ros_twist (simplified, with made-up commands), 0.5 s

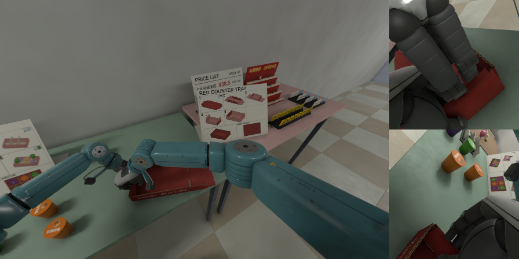R 428 209 879, 18 -4 -98, -9 99 -6, 22, tips 15 28 124, 21 65 125, 4 65 126. L 474 237 824, -1 13 -99, -8 99 13, 5, tips 15 -40 123, 22 -59 124, 3 -59 124. Base. Camera 147 -9 1387, 77 -7 -64, -9 -100 0

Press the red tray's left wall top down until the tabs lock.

right_twist: {linear: {x: -0.001, y: -0.001, z: -0.004}, angular: {x: 0.00, y: 0.00, z: 0.00}}
right_gripper: {position: 0.022}
right_thumb: {thumb_x: 0.000, thumb_y: 0.000, thumb_z: 0.000}
right_index: {index_x: 0.000, index_y: 0.000, index_z: 0.000}
right_middle: {middle_x: 0.000, middle_y: 0.000, middle_z: 0.000}
left_twist: {linear: {x: -0.001, y: -0.002, z: -0.001}, angular: {x: 0.00, y: 0.00, z: 0.00}}
left_gripper: {position: 0.000}
left_thumb: {thumb_x: -0.002, thumb_y: 0.013, thumb_z: 0.005}
left_index: {index_x: 0.001, index_y: -0.010, index_z: 0.006}
left_middle: {middle_x: 0.001, middle_y: -0.006, middle_z: 0.003}
cmd_vel: {linear: {x: 0.000, y: 0.000}, angular: {z: 0.000}}
